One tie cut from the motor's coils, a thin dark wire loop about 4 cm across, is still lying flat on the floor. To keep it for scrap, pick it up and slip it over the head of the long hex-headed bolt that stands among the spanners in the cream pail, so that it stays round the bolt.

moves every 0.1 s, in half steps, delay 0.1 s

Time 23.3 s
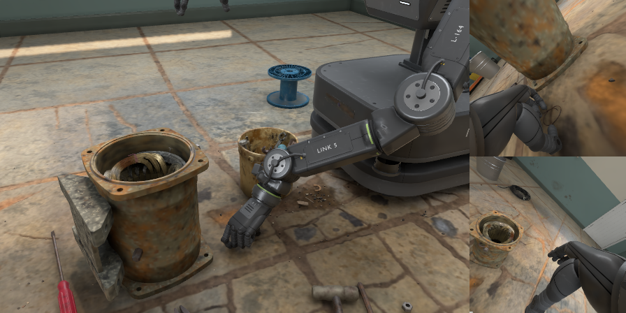C531 R484533468500600500405500468080t513490603i518589604m503590605r489590602l476588586e516477550 L504648414499600500581501558016t514480590i514441591m505463563r492467555l482467550e586565414

Li500505500
Lt500498500
Li501505501
Lt500501500i500501500
Lt500498499i500503499m500500498r500500499l500500499
Lt500497498m500500497r500500497l500500498
L502498501t501495498i501505498
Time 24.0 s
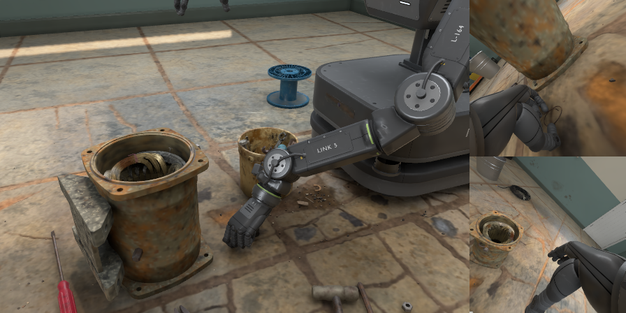C531 R484533468500600500405500468080t513490603i518589604m503590605r489590602l476588586e516477550 L504648414499600500581501558013t514479590i514444591m505463562r492466555l482467550e586565414

L502496501t501496499m500500497l500500498
L500494500m500500497r500500498l500500498
L500490500t500496499i501506498r500500498e497494494
L500486500t500494498i501507498m500500497r500500498l501499498e498494490
L500484500e499492488
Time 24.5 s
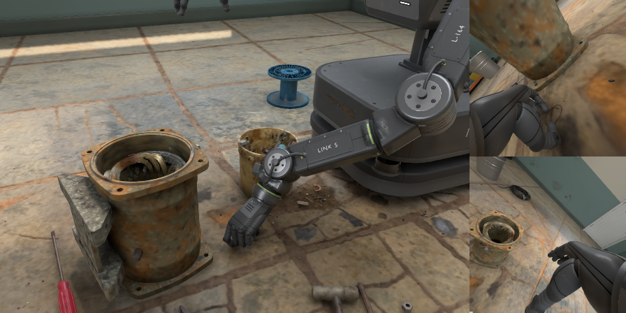C531 R484532468500600500405500468080t513490603i518589604m503590605r489590602l476588586e516477550 L504647414499600500581501558012t515479591i515445591m505463557r492467551l482467546e586564413

L500482500m500500497r500500498l501499498
L499480502r500500498l500500498
L500478500m500499498
L500482500r500499498l500500499
Lm500499499l500499499
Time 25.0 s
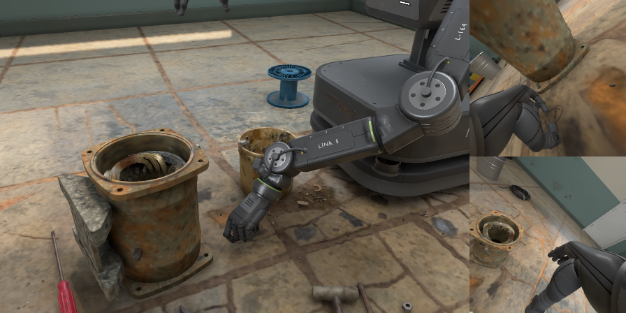C531 R484533468500600500405500468080t513490603i518589604m503590605r489590602l476588586e516477550 L504644414499600500581501558012t515478591i514445592m505463554r492467549l482466544e587563410

hold
hold
L500496500i501507497r499499499
L500492500500502500500
L498486499499506502500
L498482499499510502500t499494498r500499500
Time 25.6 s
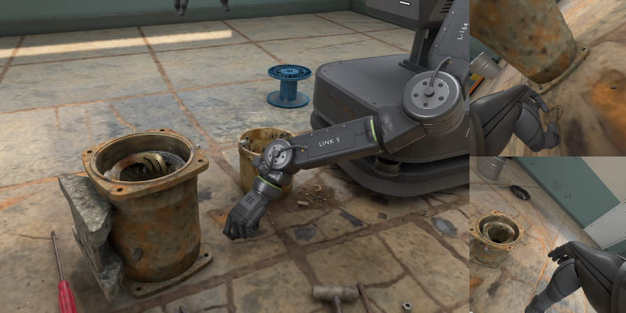C531 R484533468500600500405500468080t513490603i518589604m503590605r489590602l476588586e516477550 L504642414499600500582501558012t515478591i514445592m505462553r491465547l482465543e588562409

L496476498498516504500
L497468496498518504500
L496460500497524505500
L496454500497526505500
L493450505497532505500t500497498i501504498
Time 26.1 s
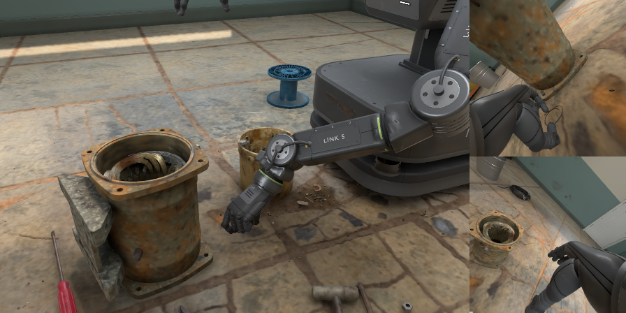C531 R484533468500600500405500468080t513490603i518589604m503590605r489590602l476588586e516477550 L503636413496600498589504545012t514478591i514445592m505462553r492464547l482465543e590560404

L492446507498534508500m500501502r500500501l500500501
L492444511498534508500r500501502l500501502
L492446516500534509500i501505498
L491446520500534509500t500496498r500500501
L490448524501536507500i501506497r500499499l500499499
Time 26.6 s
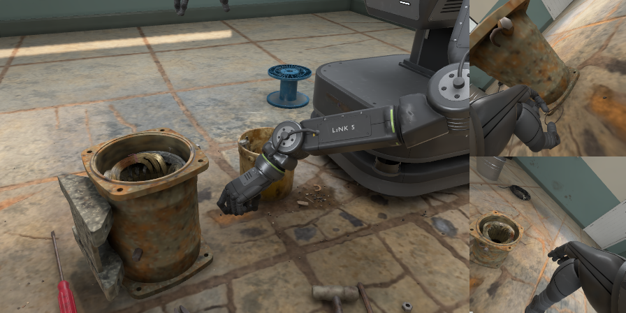C531 R484533468500600500405500468080t513490603i518589604m503590605r489590602l476588586e516477550 L501626416491600498596509525012t514478591i515445592m505463555r492465549l482466545e593554397

L492452528499536506500t500495498i501507497m500499499e496466473
L490452531501536507500t500494498m500499498e492466477
L491456534500534509500r500499499l500500499e491468479
L491458538502534508500
L492462541502534508500
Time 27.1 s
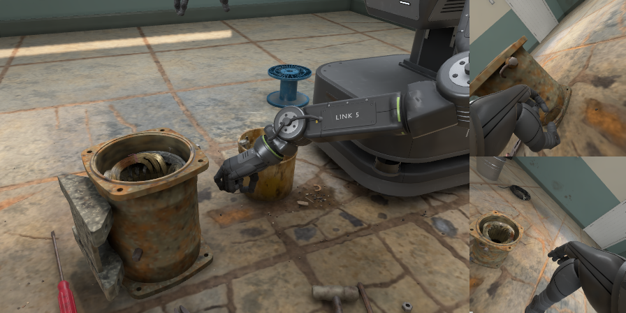C531 R484533468500600500405500468080t513490603i518589604m503590605r489590602l476588586e516477550 L499616422485599501599515500012t514478591i515445592m505462553r492464548l482465543e592548392

L491464543502536508500
L492468545502536508500
L491470547502536508500
L493474548502534508500
L493476551502534508500
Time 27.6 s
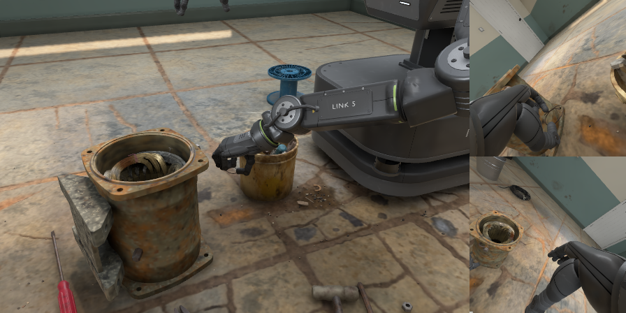C531 R484533468500600500405500468080t513490603i518589604m503590605r489590602l476588586e516477550 L497609432480598507594521473012t514478591i515445592m505462553r492463547l481465543e588542390

L494478554503536506500
L494480554503536506500
L494482554503536506500
L497486553505534507500
L500488556506534506500
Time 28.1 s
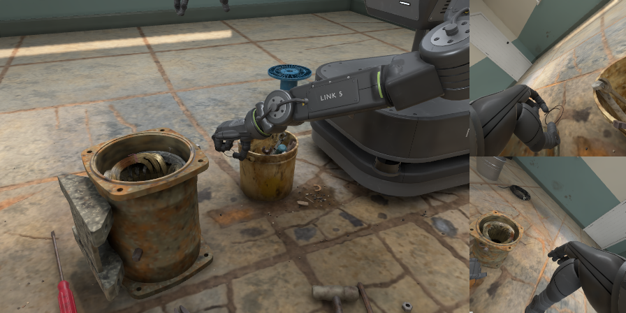C531 R484533468500600500405500468080t513490603i518589604m503590605r489590602l476588586e516477550 L495606442478597514584526453012t514478591i515445592m505462553r492463547l481465543e579533391

L500492555506534506500
L502494551504532505500
L503496545504532505500
L506500540504528505500t500495498i501506497
L510504537503526504500t500497498i501504498
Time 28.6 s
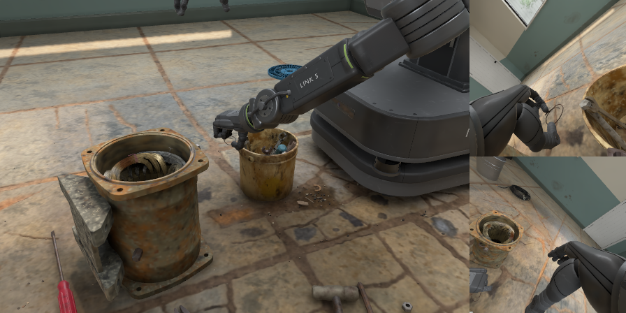C531 R484533468500600500405500468080t513490603i518589604m503590605r489590602l476588586e516477550 L496604454478595524569532435012t514478591i515446592m505462553r492463547l481465543e565519399

L512508529504520502500t499498498m500501502r500501501l501500501e478496525
L514508521502516501500t499498499r500501502l501501502e487504516
L511508513502512501500m500501503e495506509
Lt500498499i500504498r500501502e497506505
L504504505
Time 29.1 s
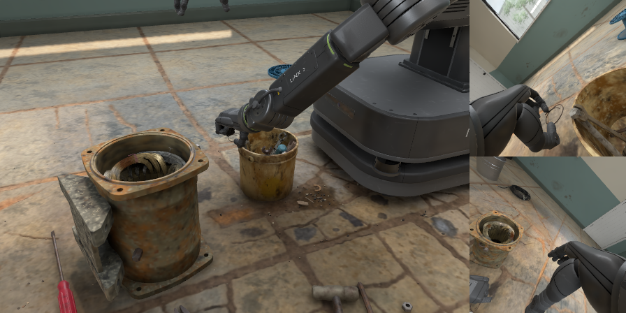C531 R484532468500600500405500468080t513490603i518589604m503590605r489590602l476588586e516477550 L498606458480594528560534428011t514478591i515445592m505463556r492465550l482466545e562519402

hold
L502500501
hold
hold
L504500502500508500500e494498508
L507500504498518499500e488492514
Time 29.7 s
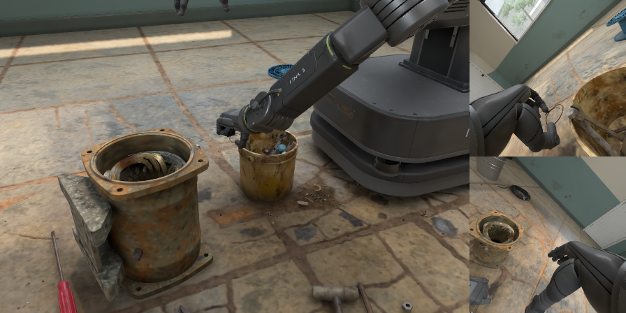C531 R484533468500600500405500468080t513490603i518589604m503590605r489590602l476588586e516477550 L498606459481594528559534427011t514478591i515446591m505463556r492465550l482466545e562519402

L509502505496524498500e483492520
L509502505495524497500e483494520
L507502504496516498500e487494516
Le493498510
hold
